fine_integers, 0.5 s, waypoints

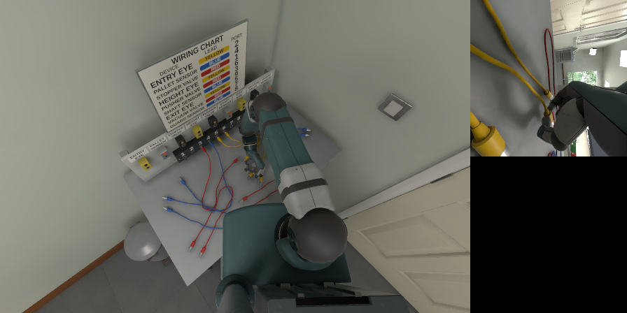R 389 85 15, -51 37 -78, -64 -77 5, 3, tips 18 33 106, 18 59 108, 7 44 69. Camera 5 172 941, 47 -1 -88, -2 -100 0
38893,8528,1537,-26246,9795,9552,317,1788,3309,10609,1843,5887,10817,675,4364,6852

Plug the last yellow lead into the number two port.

38894,8542,2429,-26229,9809,9579,0,1762,3577,10504,1929,5387,10626,676,4369,6308
